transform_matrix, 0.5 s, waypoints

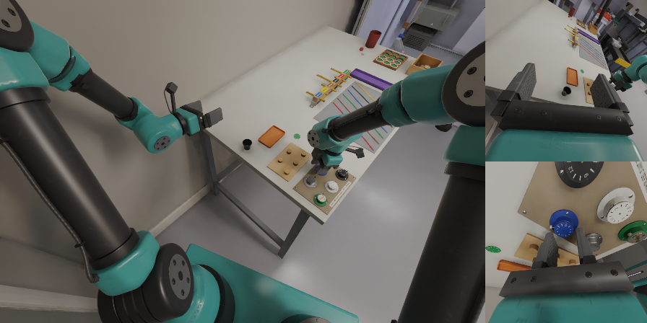R 554 -58 36, -4 9 -99, -88 -48 -1, 33. L 501 335 206, 91 -38 -16, -33 -91 26, 94. Camera 37 27 691, 54 22 -81, 38 -93 0
right matrix: 0.481 -0.876 -0.041 0.554 -0.871 -0.483 0.092 -0.058 -0.100 -0.009 -0.995 0.036; gripper: 0.033
left matrix: 0.248 -0.331 0.910 0.501 0.186 -0.906 -0.380 0.335 0.951 0.264 -0.163 0.206; gripper: 0.094

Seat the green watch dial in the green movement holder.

right matrix: 0.453 -0.891 -0.004 0.554 -0.888 -0.452 0.078 -0.058 -0.072 -0.032 -0.997 0.041; gripper: 0.036
